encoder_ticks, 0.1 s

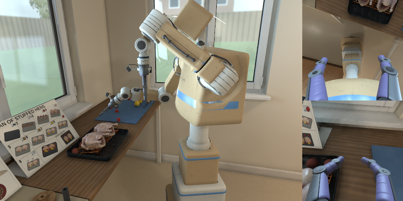R joints 19 20 -5 84 -3 -55 118, 582 -423 125, 74 -22 -64, -28 -96 0, 43, tips 0 -30 146, 0 30 147. L joints 131 -12 -94 89 -77 39 -76, 283 -21 373, 0 0 -100, 0 -100 0, 126, tips 0 75 146, 0 -74 147. Torso joints 587. Base. Camera 303 954 659, -5 -95 -32, -100 6 -3
2267,2276,1989,3008,2008,1427,3390,43,0,-30,146,0,30,147,3536,1911,984,3061,1170,2497,1188,126,0,75,146,0,-74,147,587,0,0,2048

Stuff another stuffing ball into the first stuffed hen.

2267,2276,1990,3007,2007,1429,3390,42,0,-30,146,0,30,147,3537,1908,983,3058,1170,2498,1187,126,0,75,146,0,-74,147,587,0,-2,2046
